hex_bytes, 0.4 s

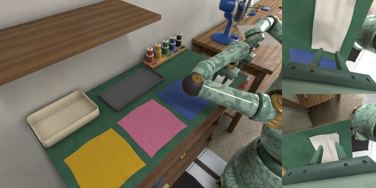R 536 627 873, -10 99 11, 67 15 -72, 40. L 406 631 748, -11 99 13, 67 16 -72, 40. Base. Camera 1480, 0 69 72, 100 0 0

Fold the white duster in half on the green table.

8007DA7ED7E08017FFA2C7FD7CD7F07DF7FF7FBA2B800800800
